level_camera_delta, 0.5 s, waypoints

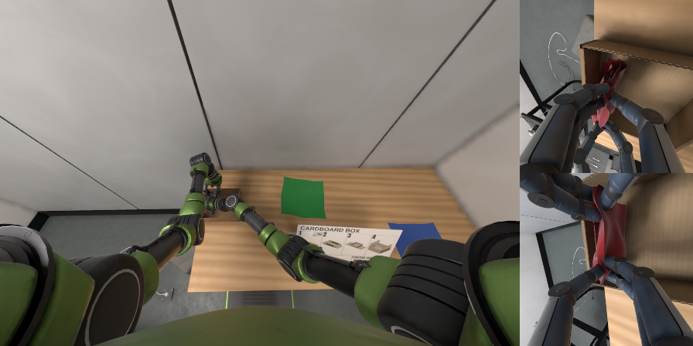R -273 876 364, -45 87 21, 89 46 2, 0, tips 0 -9 145, 12 3 148, -12 3 146. L -276 873 450, -30 93 -23, 95 31 2, 0, tips 0 9 145, 12 -5 146, -12 -4 148. Base. Camera 971, 0 83 56, 100 0 0

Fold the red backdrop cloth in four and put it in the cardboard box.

R534526500501496483500t500520489i500481490m500484492 L532526501500496489500t500478488i500515492m500521489 B500500500
